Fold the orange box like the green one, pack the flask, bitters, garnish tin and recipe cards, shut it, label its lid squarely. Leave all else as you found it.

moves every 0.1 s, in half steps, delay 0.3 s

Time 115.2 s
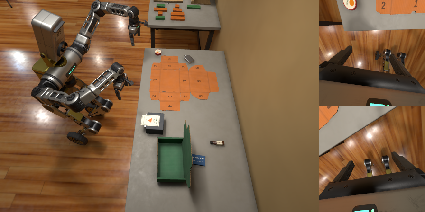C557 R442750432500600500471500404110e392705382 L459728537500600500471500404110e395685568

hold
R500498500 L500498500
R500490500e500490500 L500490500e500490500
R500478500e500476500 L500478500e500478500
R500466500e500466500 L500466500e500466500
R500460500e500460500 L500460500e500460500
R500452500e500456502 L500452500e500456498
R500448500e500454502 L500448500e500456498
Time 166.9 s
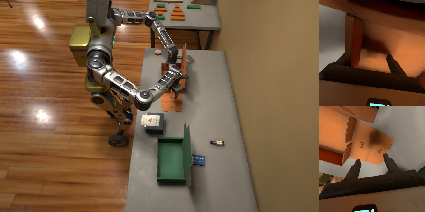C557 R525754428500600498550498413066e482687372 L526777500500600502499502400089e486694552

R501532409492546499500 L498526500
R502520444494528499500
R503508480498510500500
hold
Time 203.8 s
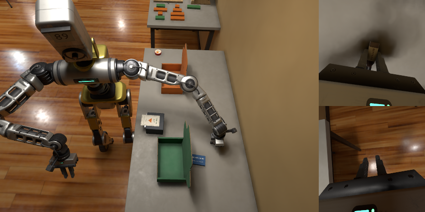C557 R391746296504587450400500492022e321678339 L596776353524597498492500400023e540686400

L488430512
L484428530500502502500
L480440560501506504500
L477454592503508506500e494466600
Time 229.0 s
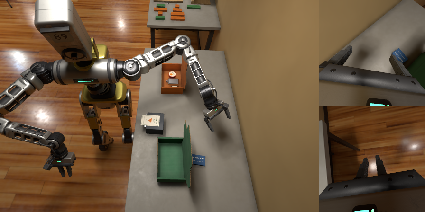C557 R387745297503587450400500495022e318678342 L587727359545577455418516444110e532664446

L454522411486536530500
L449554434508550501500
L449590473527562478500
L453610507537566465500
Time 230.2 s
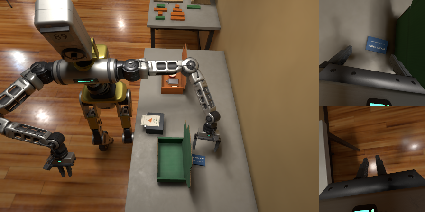C557 R387746297503587450400500495022e318678342 L567757336493587451401500514110e541677421

L480562471
L491548475
L495536481
L497520490
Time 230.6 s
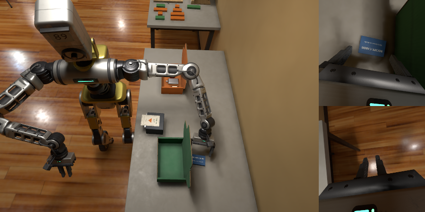C557 R387746297503587450400500495022e318678342 L561771331491587451402500517110e541679410

hold
hold
hold
hold
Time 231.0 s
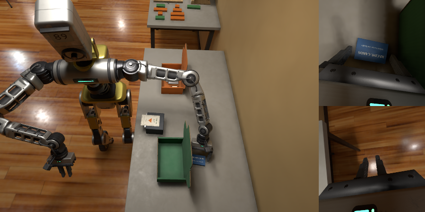C557 R387746297503587450400500495022e318678342 L560776329491587451401500517110e541680404

hold
L500500502
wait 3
L500500500500500500496
hold
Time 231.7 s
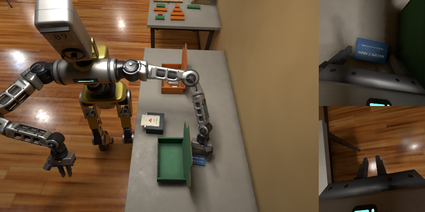C557 R387746297503587450400500495022e318678342 L560775329491587451402500517110e541680405

L500500500500500500496
hold
L502500500500500500496
hold
L500500500500500500496
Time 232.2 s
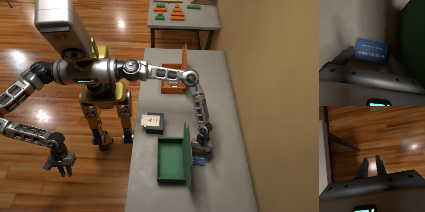C557 R387746297503587450400500495022e318678342 L560775329491587451402500517102e541680405

hold
L500500500500500500496
L500500500
L500500500500500500496
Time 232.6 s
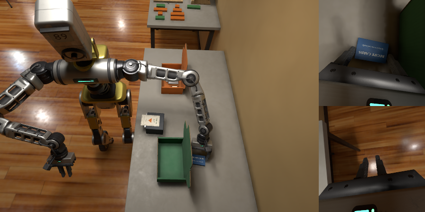C557 R387746297503587450400500495022e318678342 L560775329491587451401500517094e541680404

hold
L500500500500500500496
hold
R478504501516500502500 L500492502
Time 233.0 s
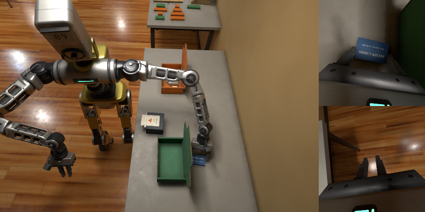C557 R387746297503587450400500495022e318678342 L560775329491587451401500517088e541680405

R441510504544500504500 L499480504
R412510506562502503500 L501460508
R406508507568502503500 L502440516
R430506508556500502500 L508424517502498502500
R469502506528498500500 L513412508507494507500
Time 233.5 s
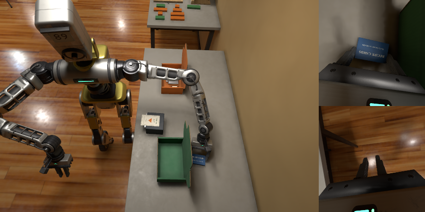C557 R381747298501593463400499495022e316677343 L560774330491587451401500517087e541680406

L519402495514486514500
L522392485518478519500
L519384482519474521500
R500500500500500500500 L510382487517472521500
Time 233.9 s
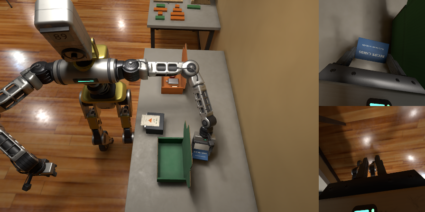C557 R367748299500600500400500495022e313677345 L562758332490587453401497515087e541678417

L497380492513472520500
L485380494507474521500
L471382492501478520500
L461384492496480518500
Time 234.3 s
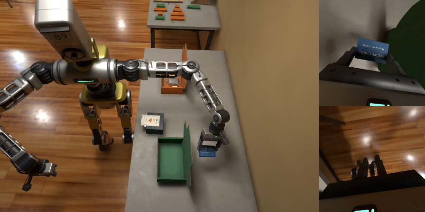C557 R367748299500600500400500495022e313677345 L566734329485591462402482496087e541676414

L448388495490482517500
L436394497484486516500
L421404499481488518500
L409418503481490518500
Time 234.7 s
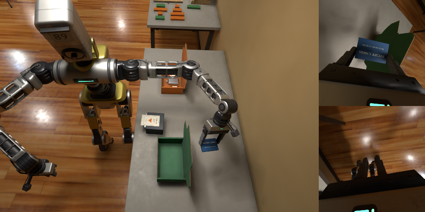C557 R367748299500600500400500495022e313677345 L560708328479589461407469478087e541675413

L396444508485492518500
L383472510493494519500
L379504513502496516500e495510522
L383534514512498512500e497506510
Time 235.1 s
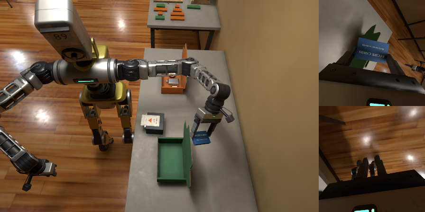C557 R367748299500600500400500495022e313677345 L544687328474581447414455474087e541675419

L393558515524502503500e501500492
L405580515531508492500
L419596515535514483500
L429602516536518475500
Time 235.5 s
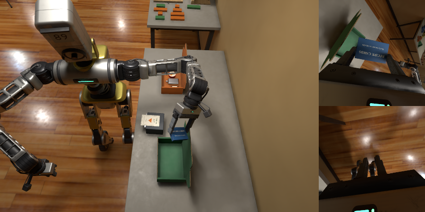C557 R367748299500600500400500495022e313677345 L516688331467579449421447469087e540677423

L435604519535524469500
L439604520533532464500
L440604522529538464500e490494402
L440600524525542467500e482498400
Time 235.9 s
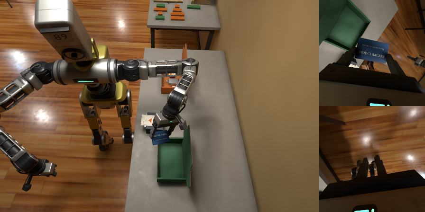C557 R367748299500600500400500495022e313677345 L499709335476594474411468467087e541674411

L453576520517534476500e481502421
L476536511510518489500
hold
hold
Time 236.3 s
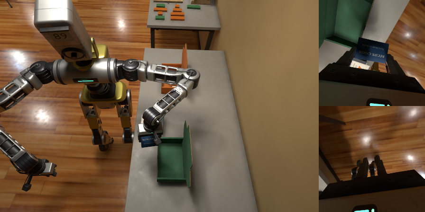C557 R367748299500600500400500495022e313676345 L486731340498600498400498491087e538674391

hold
hold
hold
hold
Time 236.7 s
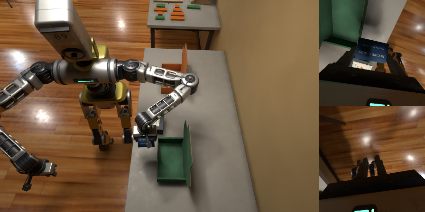C557 R367748299500600500400500495022e313677345 L485733341500600500400500495087e538674389

hold
B496500501
B486500505
B472500509
B458500513
B447499517
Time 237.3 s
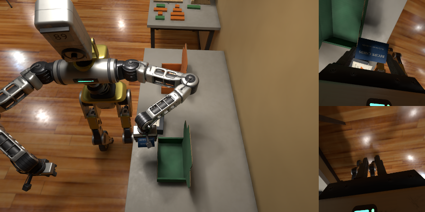C557 R367748299500600500400500495022e313677345 L485733341500600500400500495087e538674390

B441499519
B440499519
B443499518
R500500498 B450499516
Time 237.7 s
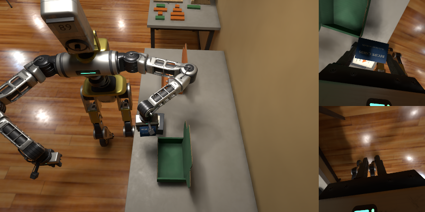C557 R371748317500600500400500490022e316677363 L487733364500600500400500490087e537674419

B460499513
B474500509
B489500504
B499500504
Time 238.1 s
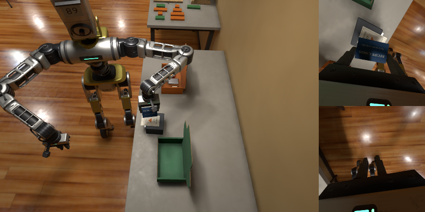C557 R374748339500600500401500485022e317677380 L488733392500600500401500485087e536674448

B502500509
B501500517
B500500525
R502500500 B499500533
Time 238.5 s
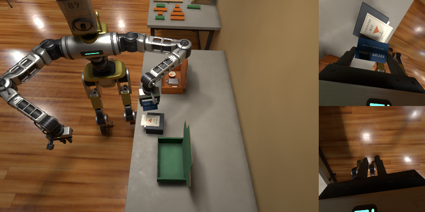C557 R376748343500600500401500484022e317677382 L488733397500600500401500484087e535674452

B499500540
L502500502 B500500547
B500500553
B500500559
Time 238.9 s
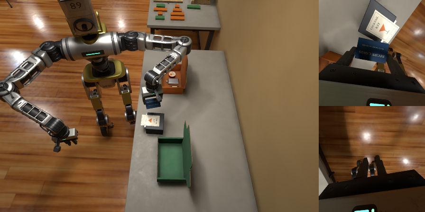C557 R387748340500600500403500475022e327677374 L494733404500600500403500476087e537674465

R502500500 B500500564
L500500500500498500500 B500500568
L500500500 B500500572
B500500576
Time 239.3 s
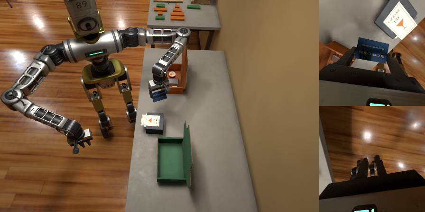C557 R405748339500600500408500462022e339677364 L503733418500600500407500462087e536674482

B500500580
B500500582
B500500583
B500500584
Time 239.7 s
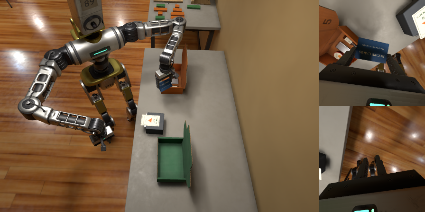C557 R437748343500600500420500441022e371677350 L512733443500600500420500440087e528674517

L500500502 B500500584
B500500584
B500500583
B500500581
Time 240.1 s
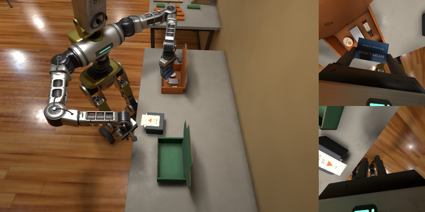C557 R464748353500600500434500424022e394677346 L515733467500600500435500424087e517674539

B500500577
B500500574
B500500570
B500500566
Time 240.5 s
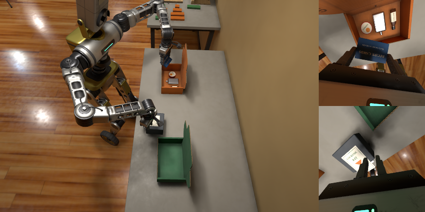C557 R494748374500600500458500409022e432677348 L512733498500600500458500409087e490674570

L500498498 B500500561
B500500555
B500500549
B500500542
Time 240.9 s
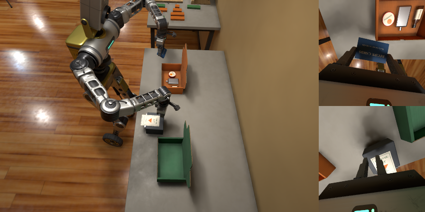C557 R512748394500600500477500403022e455677356 L503733519500600500478500402087e468674584

B500500536
R498500498 B500500528
L502500498 B500500521
B500500513
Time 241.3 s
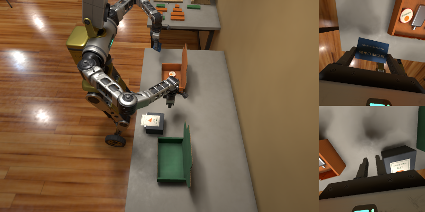C557 R520748408500600500490500400022e467677362 L496733531500600500491500400087e456674590

R500500498 L500500498500502500500 B500500506
hold
L500500500
hold
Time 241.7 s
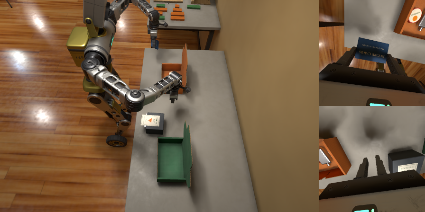C557 R524748416500600500497500400022e474677366 L492733537500600500497500400087e448674593

hold
L528514456488534496500
L555526409477568491500
L566532388473582488500
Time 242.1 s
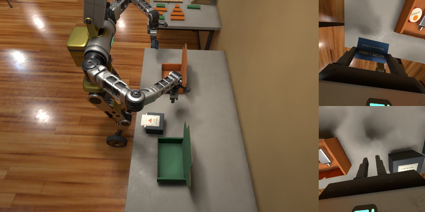C557 R524748416500600500497500400022e474677366 L492733537500600500497500400087e448674593

L566530388474582486500
L566530390474582482500
L566530390473580478500e567526443
L566530390473578474500e561528440
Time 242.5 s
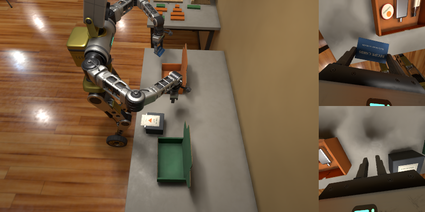C557 R524748416500600500497500400022e474677366 L505739516502598482445486418087e463678585

L566530390474578470500e555532437
L564530390472578468500
L559526397474572468500
L537516435483544479500
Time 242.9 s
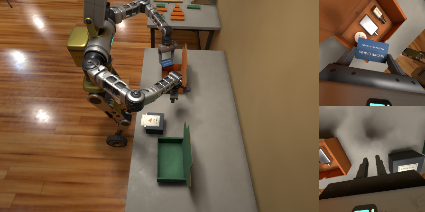C557 R524748416500600500497500400022e474677366 L517745495502593464410486458087e474682575

L516504474493516491500
hold
hold
hold
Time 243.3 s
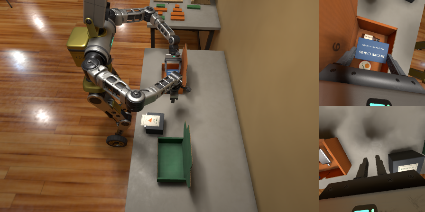C557 R524748416500600500497500400022e474677366 L527749478500587451400499499087e482690562

L500534500
L502568500500502500500
L502582500
L502572500e498530486
L500556500e498522488
